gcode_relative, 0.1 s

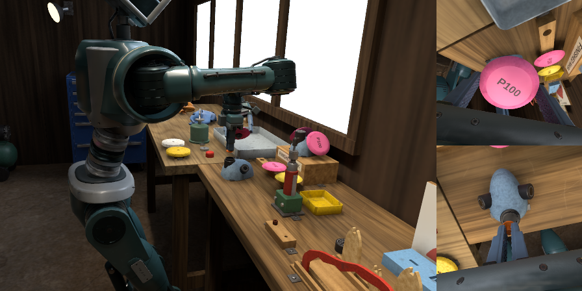R 384 -8 114, -1 -1 -100, -17 -99 1, 9. L 486 113 128, -25 -67 -70, 71 -62 33, 89. Base. Camera -176 -1015 466, 43 85 -29, 90 -44 4

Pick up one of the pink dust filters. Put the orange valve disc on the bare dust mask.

T1 G91 G1 X0.9 Y-0.7 Z-1.5 A0.0 B0.0 C0.0 S6.4
T2 G91 G1 X-2.0 Y2.0 Z1.1 A-0.9 B0.5 C0.7 S79.3
